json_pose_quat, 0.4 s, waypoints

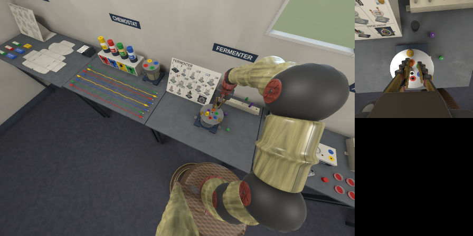R 561 140 990, 0 0 -100, -7 -100 0, 22. Base. Camera 33 219 1722, 40 17 -90, 40 -92 0
{"arm": {"position": [0.561, 0.140, 0.990], "rotation": [0.002, 0.999, -0.035, -0.001], "gripper": 0.022}, "base": [0.000, 0.000, 0.000]}

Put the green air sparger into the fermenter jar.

{"arm": {"position": [0.675, 0.027, 0.990], "rotation": [0.001, 0.967, -0.254, -0.003], "gripper": 0.034}}
